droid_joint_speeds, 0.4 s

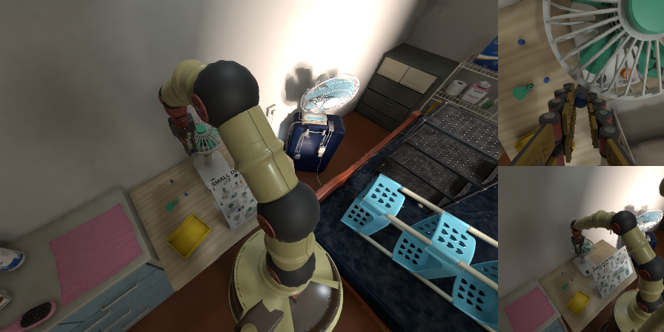R joints 2 16 26 83 0 56 15, 641 -18 296, 0 0 -100, -30 -95 0, 14. Torso joints 244. Base. Camera 34 145 966, 44 -37 -81, -64 -77 0

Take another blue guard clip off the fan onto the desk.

[-0.02, -0.03, 0.00, 0.02, 0.00, 0.01, 0.02, 1.00, 0.000, 0.000, 0.000, 0.000]
